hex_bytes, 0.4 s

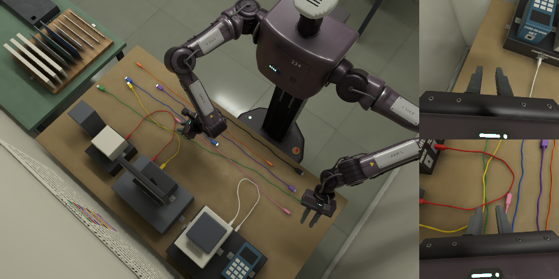R -149 1399 596, -60 76 26, 42 1 91, 23. L 339 1253 155, -28 76 -59, -91 -1 42, 23. Base. Camera 1475, -1 93 36, 100 1 0

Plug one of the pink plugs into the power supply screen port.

7F997C82F5DE814A80CA97FF8057FC800800800CA9800800800
